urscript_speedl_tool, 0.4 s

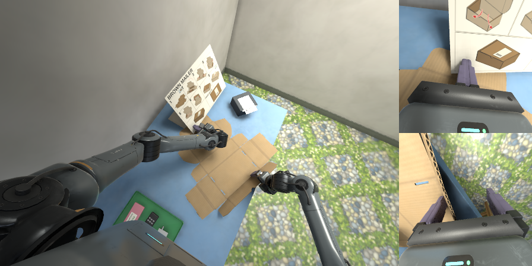R 328 863 51, -6 100 7, 62 10 -78, 94. L -22 836 361, -61 56 56, 67 0 74, 0. Base. Camera 1673, 0 93 36, 100 0 0

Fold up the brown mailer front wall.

speedl(in_tool([0.000, 0.000, 0.000, 0.00, 0.00, 0.00]), a=5) # right
rq_move(0) # right
speedl(in_tool([0.001, 0.001, 0.001, 0.00, 0.00, 0.00]), a=5) # left
rq_move(254) # left
set_base([0.000, 0.000, 0.000])
